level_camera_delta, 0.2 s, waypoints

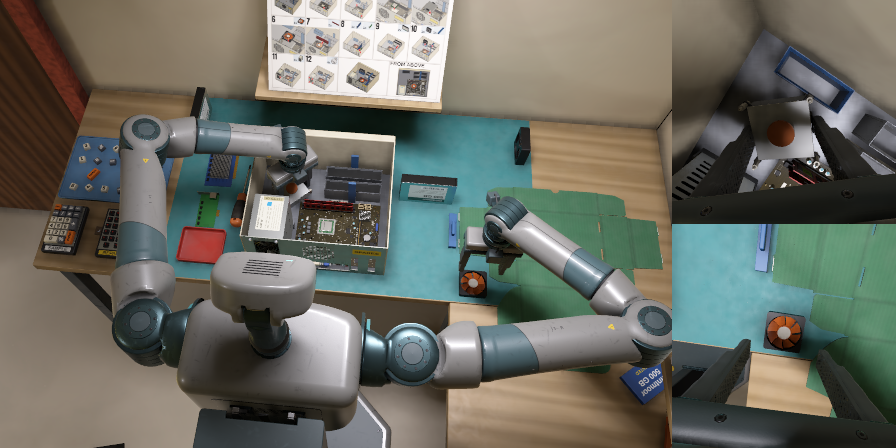R 338 1430 606, -1 100 0, 100 1 -9, 85. L -134 1515 874, -6 99 9, 81 -1 58, 74. Base. Camera 2401, -1 89 45, 100 1 0

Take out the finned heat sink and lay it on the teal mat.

R500500500500501499500 L500441501499501501487 B500500500
